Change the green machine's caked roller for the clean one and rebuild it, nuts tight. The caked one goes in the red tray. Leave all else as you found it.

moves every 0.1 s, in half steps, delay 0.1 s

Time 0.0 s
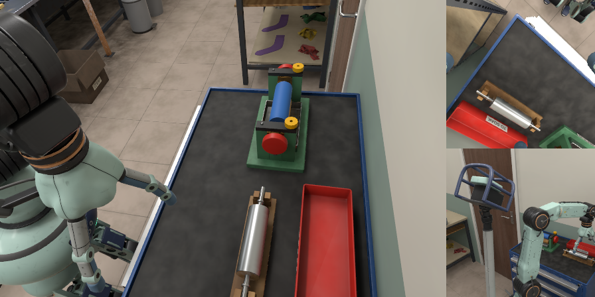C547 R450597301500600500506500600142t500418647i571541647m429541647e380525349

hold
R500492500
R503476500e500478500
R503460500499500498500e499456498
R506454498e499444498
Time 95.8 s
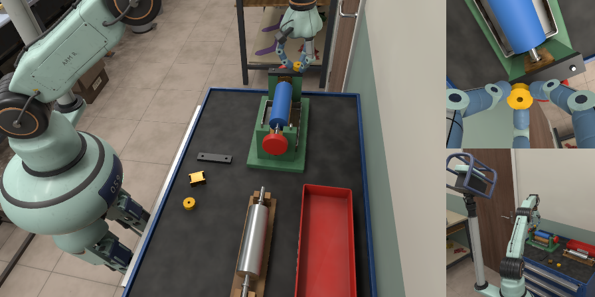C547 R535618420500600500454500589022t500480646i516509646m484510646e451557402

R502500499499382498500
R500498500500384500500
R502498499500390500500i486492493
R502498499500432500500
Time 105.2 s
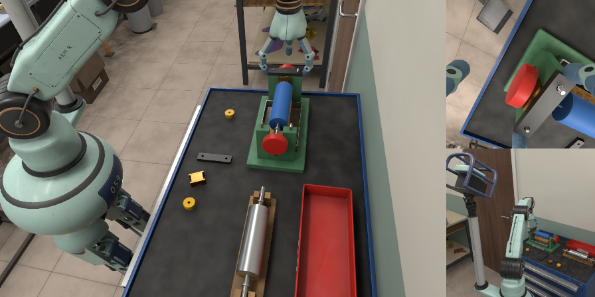C547 R529623429500600500477500403104t500434647i550528646m449527646e447551406

R499470498
R499470498
R499478498
hold
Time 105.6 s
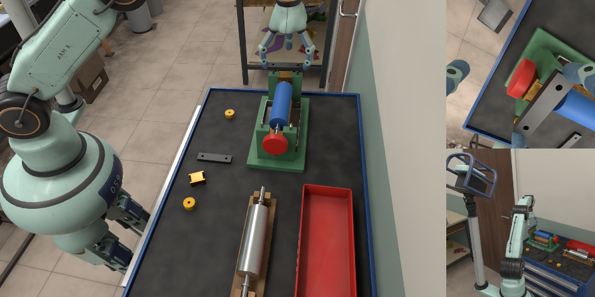C547 R529618428500600500477500403104t500434647i550527646m449527646e446550405

hold
hold
R491496504
R475494513
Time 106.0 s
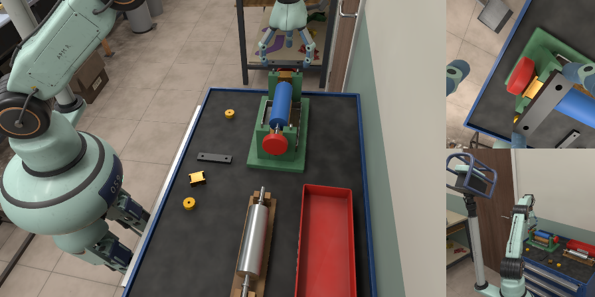C547 R528617429500600500477500403104t500434647i550527646m449527646e445549405

R448496527
R422502538
R400506549498500501500
R390514553
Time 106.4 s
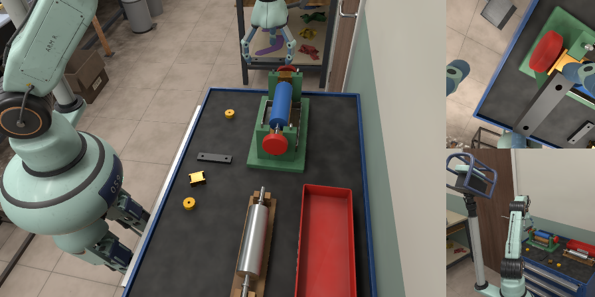C547 R513618436500600500477500403104t500434647i550527646m449527646e434537407

R395538552498500501500
R412566542
R444596528
R475614513
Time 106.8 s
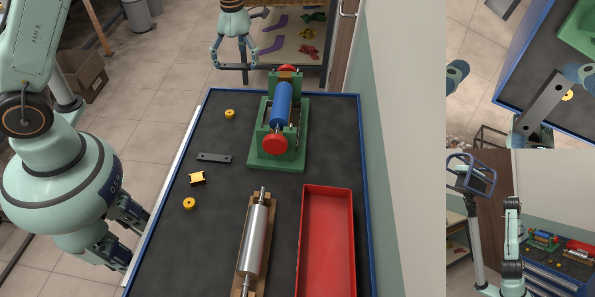C547 R495628445500600499477499403104t500434647i550526646m449526646e425531409

R493608505
R500588500
R499558498
R499530498
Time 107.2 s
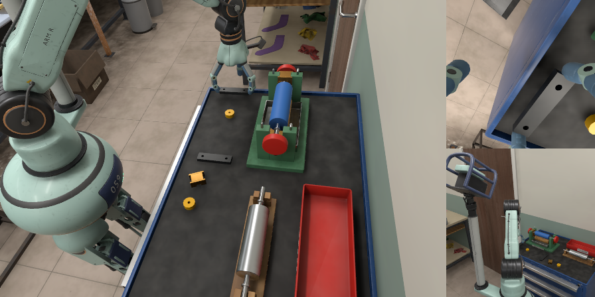C547 R493650446499600499477499403104t500434647i550526646m449526646e431537413

R500510500
R500502500
Ri484497499m507501500
Ri487498500m510502500
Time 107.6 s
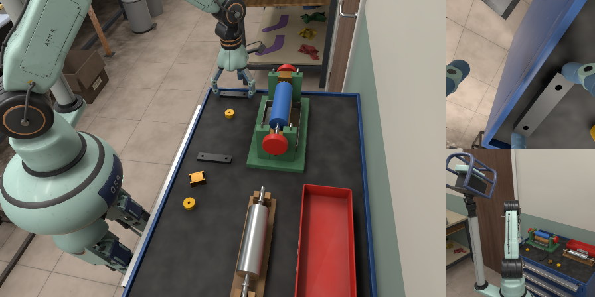C547 R493652446500600499477499403104t500434647i550526646m449527646e432538414

Ri492499500m508499500
Ri498500500m504499500
R500498500t500499500i501501500m500499500
R500496500t500496500i503502500m498500500
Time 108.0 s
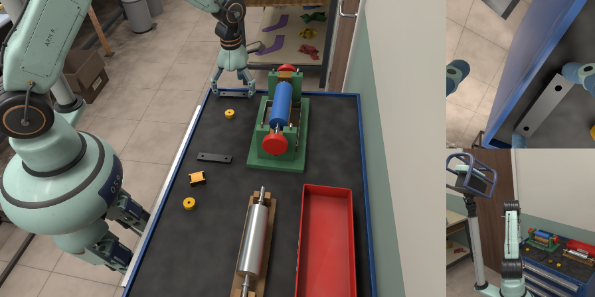C547 R493652446500600499477499403106t500434647i551527646m448528646e432538414

R500492500i504502500m497501500
R500482500t500498500
R500474500t500501500i504503500m497503500
R500480500t500503500
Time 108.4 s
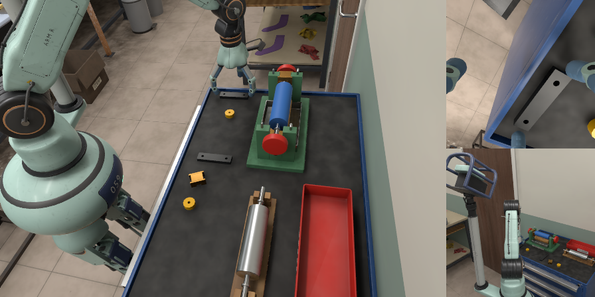C547 R493649446500600499477499403112t500431647i554529646m445528646e432537413

Rt500504500i501503500m499503500
Rm500502500
hold
R500498500t500507500i494497500m506498500
R500486500t500512500i489494500m511494500
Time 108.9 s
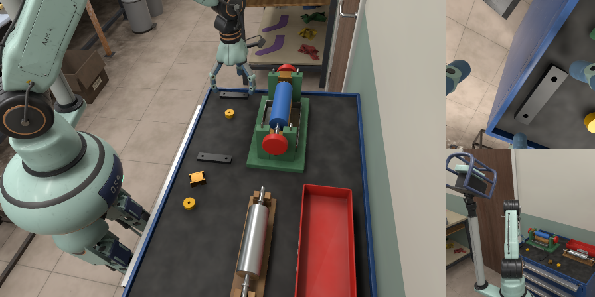C547 R493648446499600499477499403111t500436647i554531646m445531646e431536413

R500470500i489494500m511494500
R500442500500498500500t500508499i489494500m511494500
R503418498500490500500i489494500m511494500
R517410493500460500500t500504500i489494500m511494500
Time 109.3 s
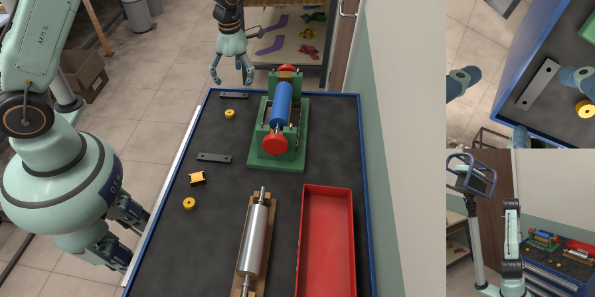C547 R493638446500600499478499402085t500448646i543525646m457525646e428534412

R531412485501428502500t500505500i490494500m510494500
R539436482501408502500t500511500i490494500m510494500
R542458483500400500500t500512500i491495500m509495500
R543474482500396500500t500512500i496498500m504498500
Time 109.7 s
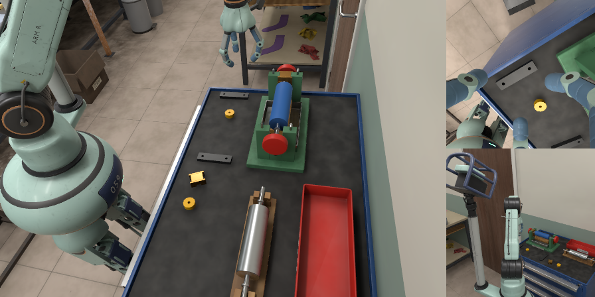C547 R500622443500600500533500406061t500456646i531518647m469518646e426531408

R542484480500394500500t500512500i497498500m504498500
R542490480500394500500t500502500i496498499m504498499
R542492483500394500500t500504499i491494498m509494498
R542496483500394500500t500501500i499499500m501499500
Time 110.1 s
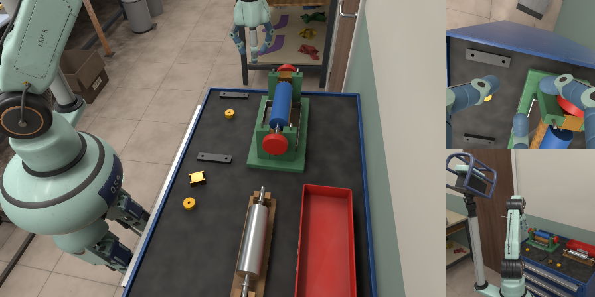C547 R509618439500600500591500458047t500466646i526515646m474515646e431535407

R542496480500394500500t500506499i497498499m503498499
R542496480500394500500t500500501i502502501m498501501
R541496481500396500500t500501501i503502501m497502501
R542496483500394500500m497502501
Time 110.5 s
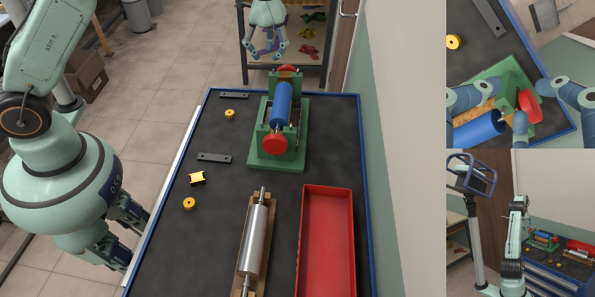C547 R519617434500600500589500545042t500469647i524514646m476514646e439542407

R542496483500394500500t500501500
R541500481500400500500
R537504484500410500500
R525514490500440500500
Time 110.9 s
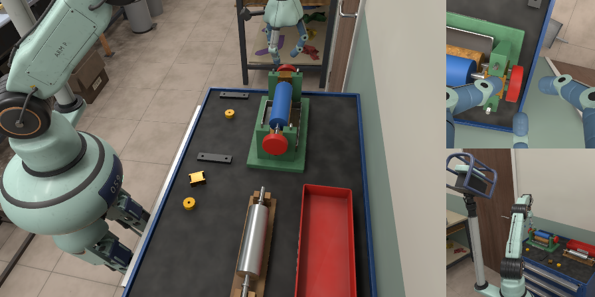C547 R527616431499600500543500590044t500470647i526515647m474515646e444548406

R511522495500470497500
R502514499500490497500
R499504498500498500500
hold
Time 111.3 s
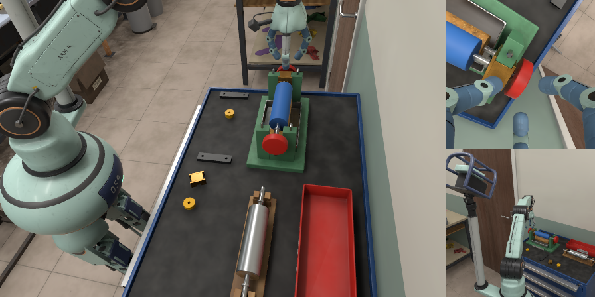C547 R529619429500600500522500597044t500470647i526515647m474515646e447551406

hold
R501510504
R501518509
R504518512
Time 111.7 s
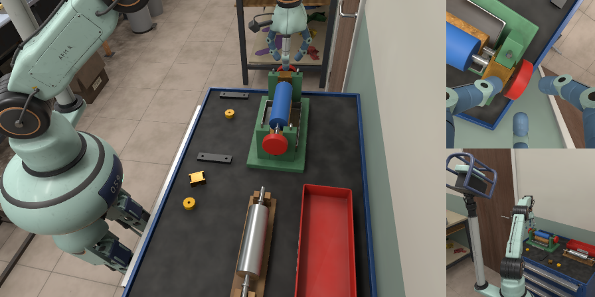C547 R530622430500600500522500597044t500470647i526515647m474515646e447552406

R504512517
R504506517
R502502513
R501500509
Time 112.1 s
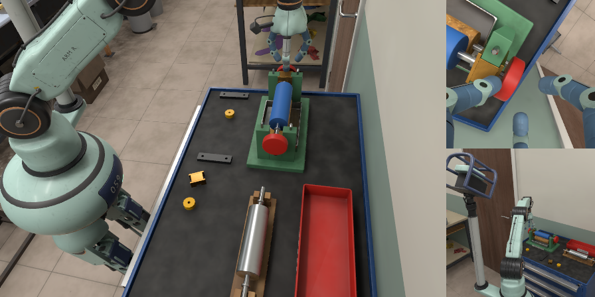C547 R531623433500600500523500597045t500469647i526515647m474515646e448554408

Rt500502500
hold
Rt500503499
R500500500t500504499
R499498491
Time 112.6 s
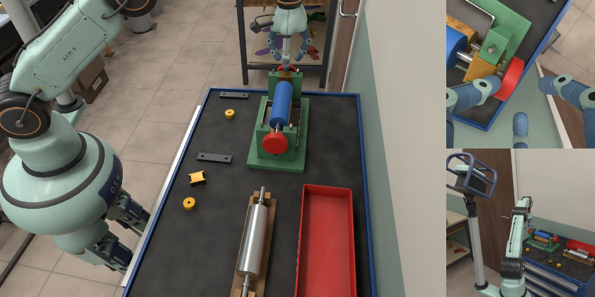C547 R531623434500600500523500597045t500468647i526515647m474515646e448555408

R496496481t500504499
R491492463
R489488449t500499500
R491488455
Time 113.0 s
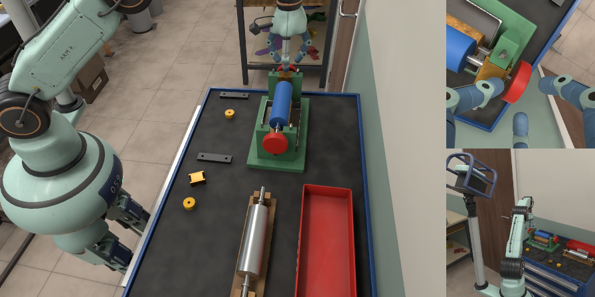C547 R530622430500600500522500597043t500472646i526515647m474515646e447552406

R494494470
R498498487
hold
R500500500
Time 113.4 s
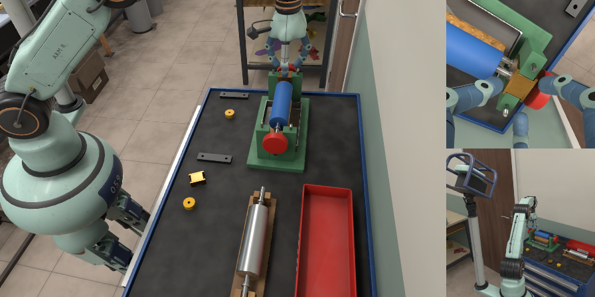C547 R528621422500600500523500597044t500470646i526515647m474515646e445548402

hold
R500502500
R499512498
R497522500500502500500
R498524501
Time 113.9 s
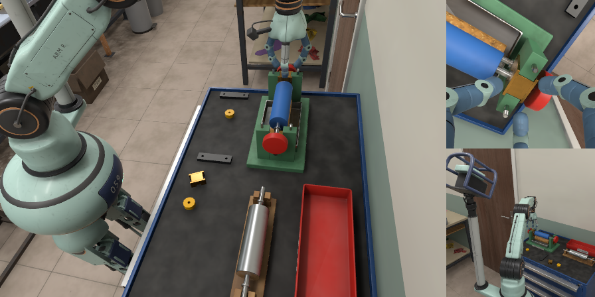C547 R528622422500600500523500597044t500470646i526515647m474515646e445548402

R500522500
hold
R500506497t500497501
Rt500496501
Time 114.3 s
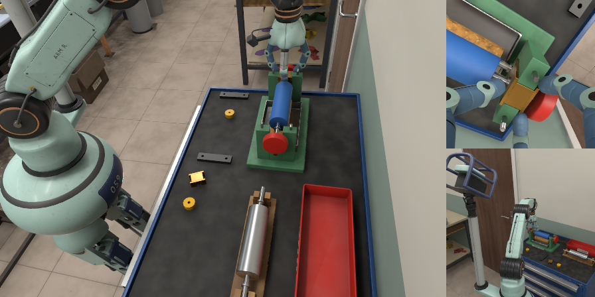C547 R528626423500600500523500597042t500473645i526515647m474515646e445548402

Rt500495502
Rt500501502i495498500m504498500
Rt500502501
Rt500503501i499500500
Rt500505500m500501500
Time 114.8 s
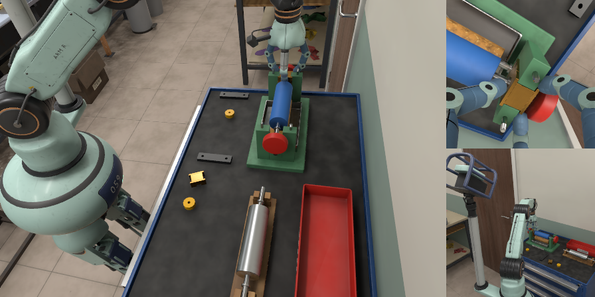C547 R528626422500600500523500597040t500475647i525514647m475515647e445548402

Rt500505500i500500499
Rt500505500
Rt500502499i495497499m505496499
Rt500505497i491494497m509493497
Rt500508496i487492495m513491495
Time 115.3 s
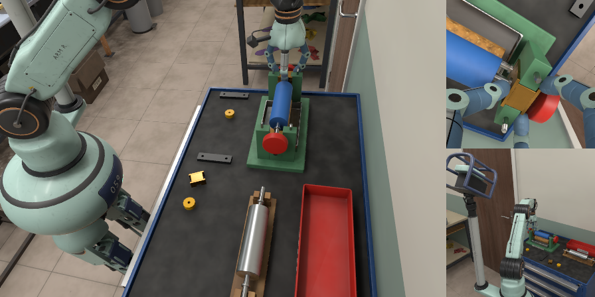C547 R528626422500600500523500597038t500478647i525515647m475515647e445548402

hold
R500500500
R500494500i488494496m512494496
R500486500
R500468500
R499454498
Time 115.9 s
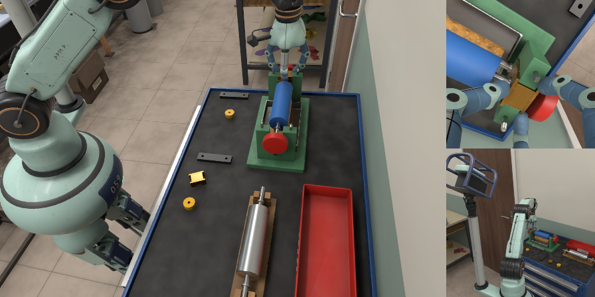C547 R528624422500600500523500597036t500479646i525514646m476514647e445548402

R497456500
R500466500
R501482502
hold
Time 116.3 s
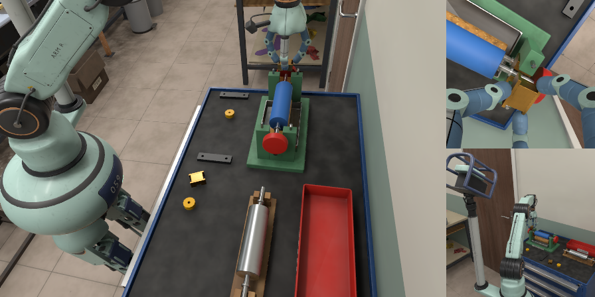C547 R528616422500600500523500597034t500481646i525513646m476513647e444547402

R500500500t500505498i487496496m513495495
hold
R499498498
R496488498
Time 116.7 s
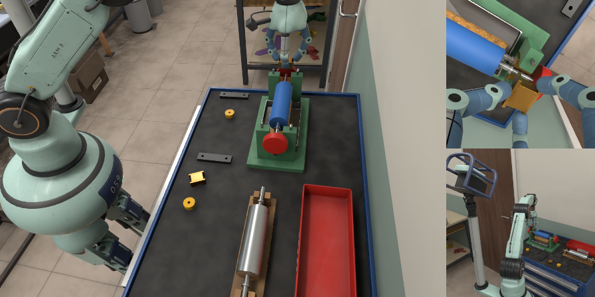C547 R528615422500600500523500597034t500481646i525513646m476513646e444547402

R488484494
R467504481m514496495
R444530466502500499500
R423548454
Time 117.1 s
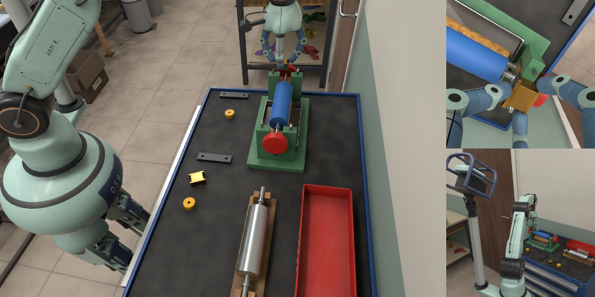C547 R521617418500600500523499597034t500481646i525513646m476513646e438539399

R413558446502500499500i486497495m513496495
R412562447503500500500
R410564446m513497495
R410566446503500500500t500504498i487497496
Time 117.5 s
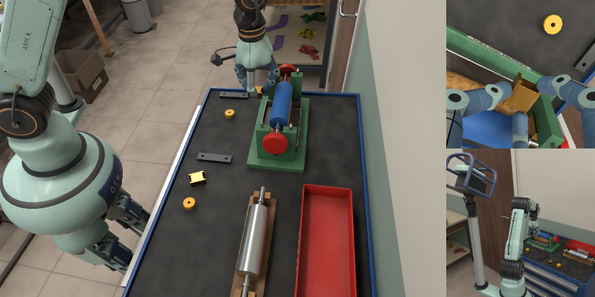C547 R502631407501600502523497597034t500481646i525514646m476514646e426528393

R410564446
R415560449
R426554457501500502500i486497495
R450546471m514497495
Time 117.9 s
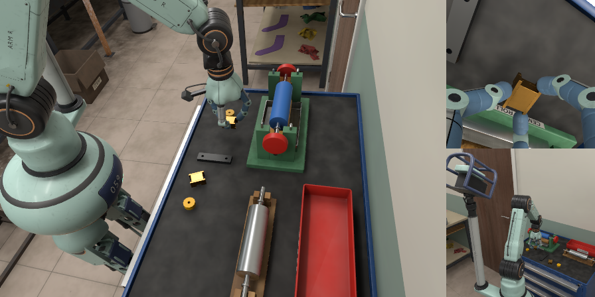C547 R485643397502600504523496597034t500481645i525514647m476514646e420524389

R477538484
R492526496
R497514500t500503499
R500506500
